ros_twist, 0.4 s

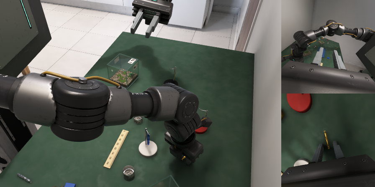R 669 -100 15, 12 16 -98, 81 -58 0, 32. L 505 36 382, -17 -96 -22, -98 15 12, 32. Camera 621 -541 694, -15 72 -68, 98 19 -2

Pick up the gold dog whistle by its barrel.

right_twist: {linear: {x: 0.001, y: 0.000, z: -0.011}, angular: {x: 0.00, y: 0.00, z: 0.00}}
right_gripper: {position: 0.032}
left_twist: {linear: {x: 0.000, y: 0.000, z: 0.000}, angular: {x: 0.00, y: 0.00, z: 0.00}}
left_gripper: {position: 0.032}
